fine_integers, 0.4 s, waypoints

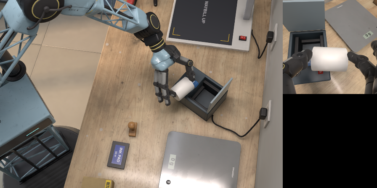R 292 713 187, 70 8 -71, 12 -99 2, 74, tips 0 -50 176, 30 95 176, 0 47 178, -30 95 176. Camera 831 320 1582, -39 16 -91, 55 83 -9
29229,71287,18685,-28698,-1884,-11797,7360,0,-4964,17567,3034,9520,17627,0,4726,17785,-3034,9479,17605

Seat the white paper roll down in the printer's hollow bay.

32961,78804,19031,-27928,-3562,-11776,5914,0,-3038,17285,3034,9452,17666,0,1909,17187,-3034,9460,17611
